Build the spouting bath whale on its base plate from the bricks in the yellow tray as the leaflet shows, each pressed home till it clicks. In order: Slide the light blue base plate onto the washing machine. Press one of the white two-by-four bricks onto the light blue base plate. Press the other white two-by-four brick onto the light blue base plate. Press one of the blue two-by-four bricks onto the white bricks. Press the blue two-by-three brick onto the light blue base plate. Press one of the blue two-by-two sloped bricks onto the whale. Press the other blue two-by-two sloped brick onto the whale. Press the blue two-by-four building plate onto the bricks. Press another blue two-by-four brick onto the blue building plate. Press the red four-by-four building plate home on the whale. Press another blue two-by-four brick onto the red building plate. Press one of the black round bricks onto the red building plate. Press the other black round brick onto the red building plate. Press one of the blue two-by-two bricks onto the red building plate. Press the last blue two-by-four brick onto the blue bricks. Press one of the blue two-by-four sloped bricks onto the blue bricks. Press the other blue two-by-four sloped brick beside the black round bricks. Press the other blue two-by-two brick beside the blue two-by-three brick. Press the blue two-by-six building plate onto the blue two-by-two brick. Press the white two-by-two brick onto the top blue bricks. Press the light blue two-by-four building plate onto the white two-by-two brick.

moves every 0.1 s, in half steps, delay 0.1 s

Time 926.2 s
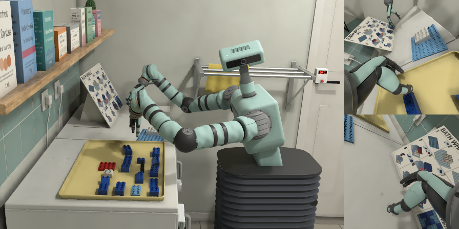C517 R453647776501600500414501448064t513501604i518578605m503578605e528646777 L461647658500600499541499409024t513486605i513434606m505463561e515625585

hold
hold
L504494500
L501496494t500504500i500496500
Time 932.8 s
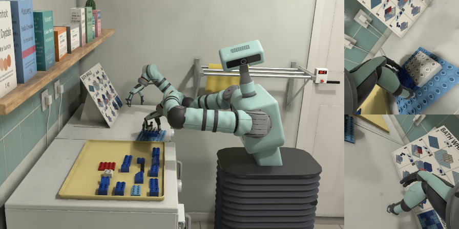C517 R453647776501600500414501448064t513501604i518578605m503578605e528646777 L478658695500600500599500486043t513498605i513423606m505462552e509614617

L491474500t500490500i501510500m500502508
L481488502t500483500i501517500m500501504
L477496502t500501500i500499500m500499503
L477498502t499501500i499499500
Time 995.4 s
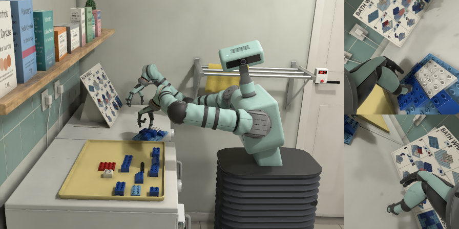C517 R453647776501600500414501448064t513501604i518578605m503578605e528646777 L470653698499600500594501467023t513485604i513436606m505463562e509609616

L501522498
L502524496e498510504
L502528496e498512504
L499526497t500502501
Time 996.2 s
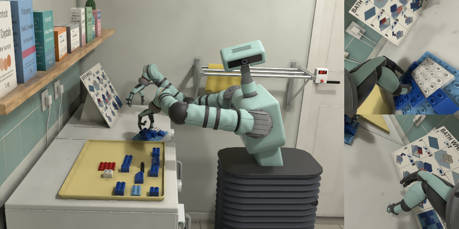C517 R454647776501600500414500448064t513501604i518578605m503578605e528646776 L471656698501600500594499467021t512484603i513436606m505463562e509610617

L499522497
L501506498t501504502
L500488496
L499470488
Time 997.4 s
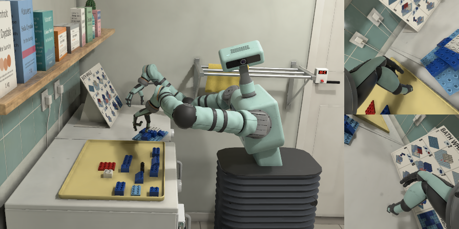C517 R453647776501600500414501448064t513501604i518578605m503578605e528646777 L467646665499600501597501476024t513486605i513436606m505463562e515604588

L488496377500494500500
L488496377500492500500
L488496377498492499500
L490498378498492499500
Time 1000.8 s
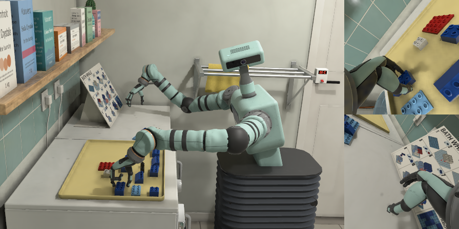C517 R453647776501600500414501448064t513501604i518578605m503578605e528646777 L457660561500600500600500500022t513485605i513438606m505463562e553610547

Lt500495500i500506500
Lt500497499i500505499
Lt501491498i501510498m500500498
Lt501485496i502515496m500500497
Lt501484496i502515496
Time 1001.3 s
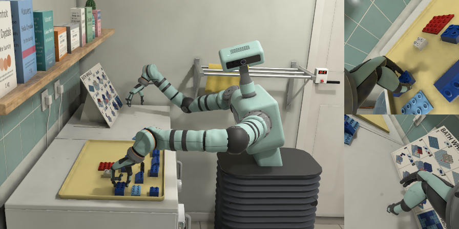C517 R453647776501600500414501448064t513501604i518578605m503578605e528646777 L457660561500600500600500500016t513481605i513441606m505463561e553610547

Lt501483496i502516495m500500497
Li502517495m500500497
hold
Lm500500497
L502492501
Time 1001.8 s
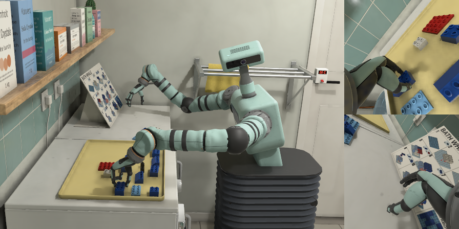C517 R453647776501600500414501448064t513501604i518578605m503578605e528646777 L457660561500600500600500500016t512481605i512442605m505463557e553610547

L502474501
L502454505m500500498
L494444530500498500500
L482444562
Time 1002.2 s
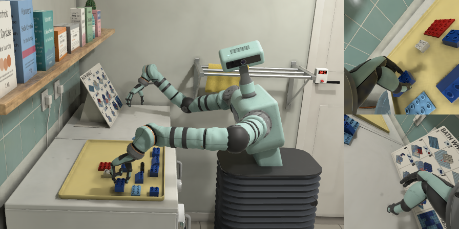C517 R453647776501600500414501448064t513501604i518578605m503578605e528646777 L456655561500600500600500500016t512481605i512442605m505463555e553608547

L472460587500498500500m500499498
L466480602500496500500
L465494608
L465502608499498502500
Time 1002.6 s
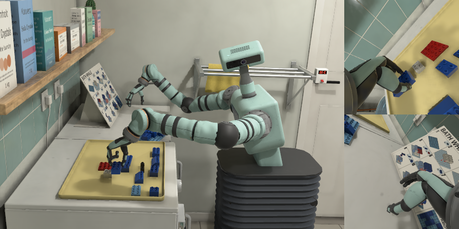C517 R453647776501600500414501448064t513501604i518578605m503578605e528646777 L450647579500600500600500502016t512481605i512442605m505462553e543608552

L470514599e439508550
L475526584501498503500
L486536549502498501500
L498538517
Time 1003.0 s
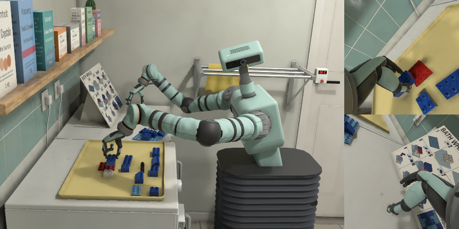C517 R453647776501600500414501448064t513501604i518578605m503578605e528647777 L443651600500600500600500504016t512481605i512442605m505462552e531609562

L504522502
L503504499
hold
hold
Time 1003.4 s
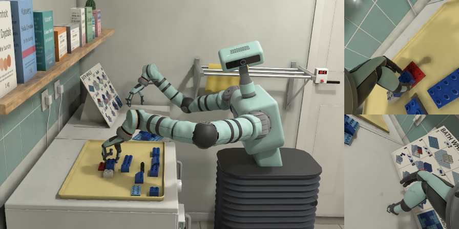C517 R453647776501600500414501448064t513501604i518578605m503578605e528647777 L442656602500600500600500504016t512481605i512442605m505462552e529612563

hold
hold
L504496497
hold
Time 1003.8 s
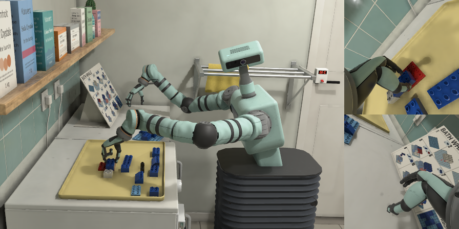C517 R453647776501600500414501448064t513501604i518578605m503578605e528647777 L442656602500600500600500504016t512481605i512442605m505462552e529612563

L504496497
hold
hold
hold
L501498494
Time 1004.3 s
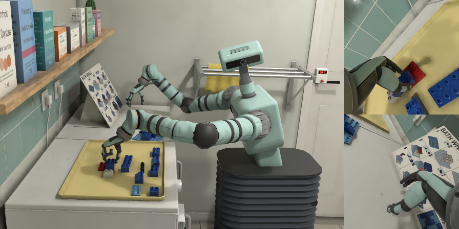C517 R453647776501600500414501448064t513501604i518578605m503578605e528647777 L442656602500600500600500504016t512481605i512442605m505462552e530612563

L501498489
L501498494
L502500501
L503502504
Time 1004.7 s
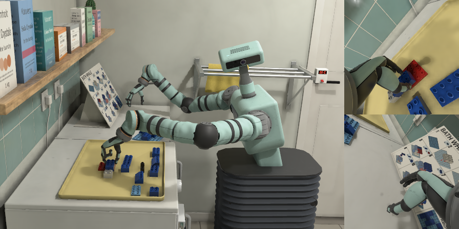C517 R453647776501600500414501448064t513501604i518578605m503578605e528647777 L442657601500600500600500504016t512481605i512442605m505462552e530612562

L502502501
L504502497
L505500496
L505498498
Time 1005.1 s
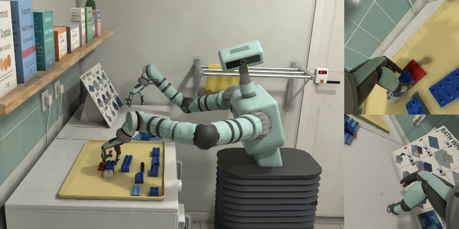C517 R453647776501600500414501448064t513501604i518578605m503578605e528647777 L442658601500600500600500504016t512481605i512442605m505462552e530613562

L507498504
L504498506
L497498505
L493500501
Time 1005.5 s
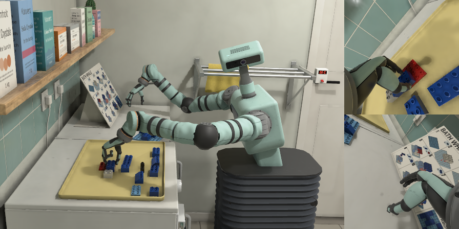C517 R453647776501600500414501448064t513501604i518578605m503578605e528647777 L442658601500600500600500504016t512481605i512442605m505462552e530613562

L493500496
hold
hold
L502498496
hold
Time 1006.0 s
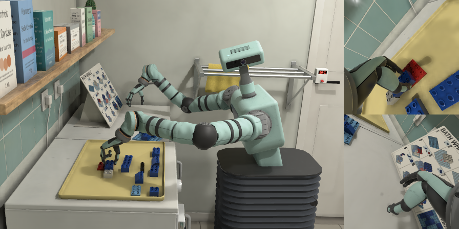C517 R453647776501600500414501448064t513501604i518578605m503578605e528647777 L441658601500600500600500504016t512481605i512442605m505462552e529613563

L501500498t500479494i503520494m500500501
L503504499t502468488i505530487
L503508499t504462483i507536482
L503510499i507536481
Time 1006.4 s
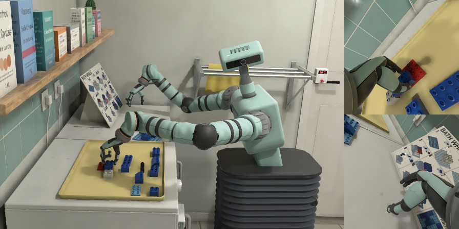C517 R453647776501600500414501448064t513501604i518578605m503578605e528647777 L441658601500600500600500504015t512480604i513442605m505462553e529613563

L501512498
L501512498i506536482
Lt504466485i506534484m500500499
Lt503467486i505532485
Lt503469488i505531487
Lt502472490i504528489
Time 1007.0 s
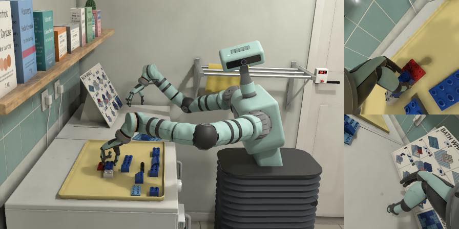C517 R453647776501600500414501448064t513501604i518578605m503578605e528647777 L441659601499600500600501504015t512479604i513442605m505462552e529614563

L501502498t502475492i503525491
L501492498t502478493i503523492
L501472498t502479494i504521493
L506448505500502500500t502480494i504520494
L521436538497506501500t502481495i503519494
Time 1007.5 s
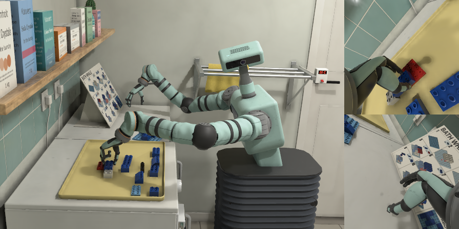C517 R453648776501600500414501448064t513501604i518578605m503578605e528647777 L441657601500600500600500504016t512480605i513442605m505462552e529613563

L535440576497512501500t502482495i501518494
L543458600500514500500
L547474611500512500500i501517495e477480533
L547482614498512499500t503483496e473480540
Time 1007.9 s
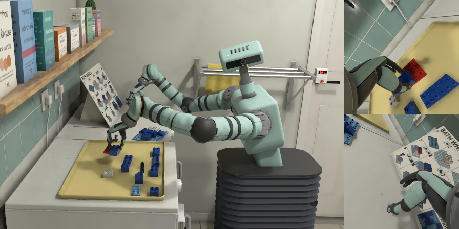C517 R453647776501600500414501448064t513501604i518578605m503578605e528647777 L447645616499600499600501497016t511480604i514442606m505462552e528607566

L549486615499512497500e469484547
L550490613501512498500
L549492615500510500500
L549496615500510500500
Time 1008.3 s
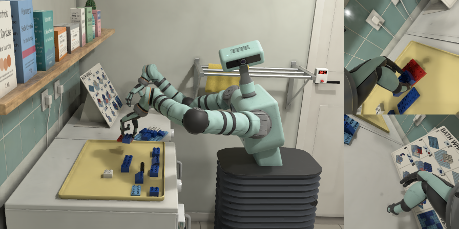C517 R453647776501600500414501448064t513501604i518578605m503578605e528646777 L457643641500600498599500488016t512481605i513442605m505462552e522603575

L549496615500512500500
L550498613500512500500
L550500613500512500500
L550502613502512501500
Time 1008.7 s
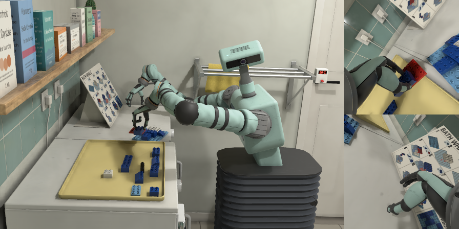C517 R453647776501600500414501448064t513501604i518578605m503578605e528646777 L468642667499600497598500480016t512481605i513442605m505462552e515600592

L550504613502512501500
L548510608500512500500
L545516597500512500500
L531524567502510501500
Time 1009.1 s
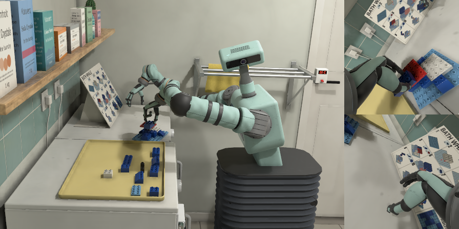C517 R453647776501600500414501448064t513501604i518578605m503578605e528646777 L478644692499600497596500471016t512481605i513442605m505462552e511598612

L517528533502508501500
L506518510
hold
hold
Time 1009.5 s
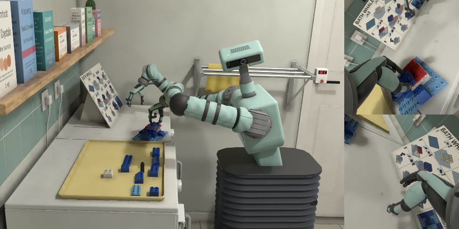C517 R453647776501600500414501448064t513501604i518578605m503578605e528646777 L482650703499600497594500466016t512481605i513442605m505462552e510602621

L503496499
hold
L503496495504498502500
L505496491505498503500
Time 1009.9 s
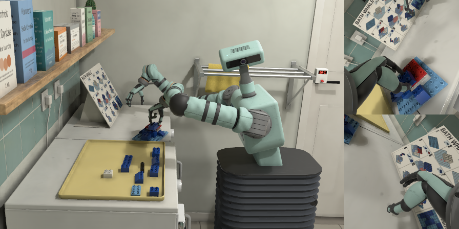C517 R453647776501600500414501448064t513501604i518578605m503578605e528646777 L482650703498600498594501466016t512481605i513442605m505462552e510602621

L505502494
L504506497
L501506498
L503504499
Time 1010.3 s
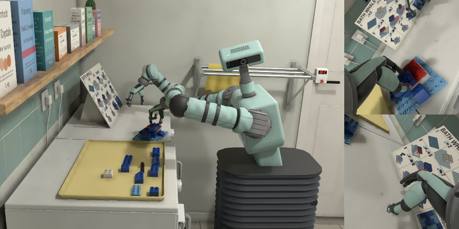C517 R453647776501600500414501448064t513501604i518578605m503578605e528646777 L483651702497600499594502466016t512481605i513442605m505462552e510602619

L505502498
L507498499
L504498502
L498498504
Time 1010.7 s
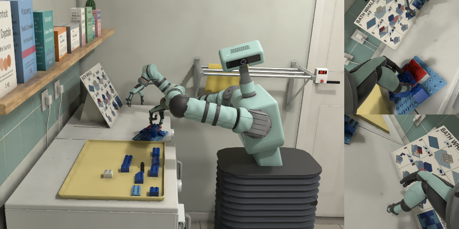C517 R453647776501600500414501448064t513501604i518578605m503578605e528646777 L483652702497600499594502466016t513481605i513442605m505462552e510603619

L495498497
L497500492
L503498490
L507498490
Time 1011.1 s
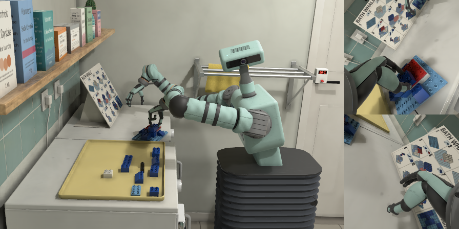C517 R453647776501600500414501448064t513501604i518578605m503578605e528646777 L482652702497600499594502466016t513481605i513442605m505462552e510603619

L506498492
L505498496
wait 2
Lt501491498i501508498
Lt501500500i500500501
L503496499t500501500i500499500
L503494499t500502500i500499500
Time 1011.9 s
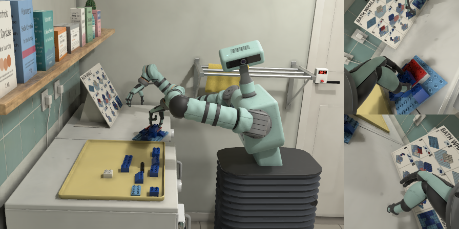C517 R453647776501600500414501448064t513501604i518578605m503578605e528646777 L483652701497600499594502466018t513482605i513440606m505462552e510603618

L501480498t500502500i500499499
L500466500500502500500t500503500i500498500
L495472509500520500500t500504500i500496500m500500501
L488488519501540498500t500502500i500497500m500501505
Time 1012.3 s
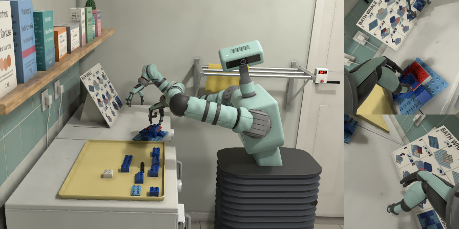C517 R453647776501600500414501448064t513501604i518578605m503578605e528646777 L483648702497600499593502463021t513484605i513439606m505462552e510601618

L482498522501550498500m500502506
L481498524500552500500t500499500m500501506
L482498527501552498500m500500505
L485496526501550498500m500500504
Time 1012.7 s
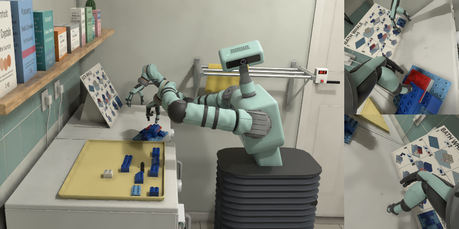C517 R453647776501600500414501448064t513501604i518578605m503578605e528646777 L478647707499600499573500432023t512485605i513436605m505464559e509608618

L483496525503550499500m500500503
L484500523503548499500
L491516513502530501500
L499530502
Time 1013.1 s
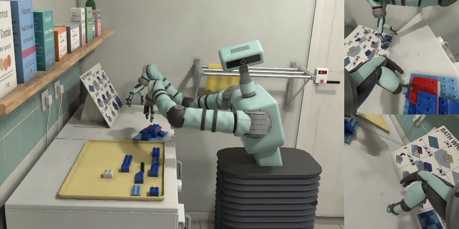C517 R453647776501600500414501448064t513501604i518578605m503578605e528646777 L474648713501600500545500411022t513485605i513436605m505464562e509615623

L502528496
L504520497
L504518497
L504520497
